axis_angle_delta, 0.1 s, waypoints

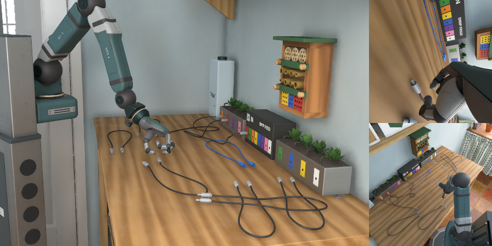R 209 -504 31, -32 -44 -84, 81 -59 0, 10, tips 17 29 106, 18 65 107, 6 43 74. Base. Camera -735 -1617 479, 67 71 -22, 73 -69 2

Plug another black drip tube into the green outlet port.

position: 0.3 0.2 -1.4; rotation: 0.38 -0.47 -0.80 0.5; gripper: 0.9; thumb: 0.0 0.0 0.0; index: 0.0 -0.1 0.0; middle: 0.0 0.0 0.0
base: 0.0 0.0 0.0
